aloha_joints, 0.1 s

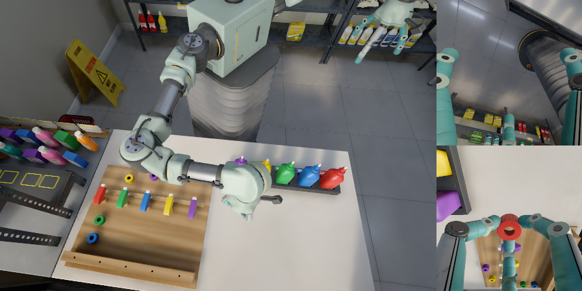R joints 81 68 -75 99 -133 120 -107, 459 -429 185, -1 0 -100, 12 -99 0, 29, tips 0 -22 146, 19 12 146, -20 11 145. L joints 126 39 -98 98 -104 125 -74, 451 199 416, 0 0 -100, 0 -100 0, 142, tips 0 82 147, 71 -41 147, -71 -41 147. Torso joints 457. Base. Camera 526 -591 879, -34 34 -88, 72 69 -1
[2.204, 0.673, -1.717, 1.707, -1.817, 2.185, -1.292, 1.00, 0.000, 0.082, 0.147, 0.071, -0.041, 0.147, -0.071, -0.041, 0.147, 1.407, 1.185, -1.312, 1.734, -2.322, 2.088, -1.860, 0.20, 0.000, -0.022, 0.146, 0.019, 0.012, 0.146, -0.020, 0.011, 0.145, 0.457, 0.000, 0.000, 0.000]

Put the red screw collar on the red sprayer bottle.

[2.205, 0.674, -1.716, 1.708, -1.816, 2.185, -1.291, 1.00, 0.000, 0.082, 0.147, 0.071, -0.041, 0.147, -0.071, -0.041, 0.147, 1.472, 0.982, -1.349, 1.675, -2.343, 2.123, -1.906, 0.10, 0.000, -0.007, 0.139, 0.000, 0.001, 0.135, -0.002, 0.001, 0.136, 0.457, 0.000, 0.000, 0.000]
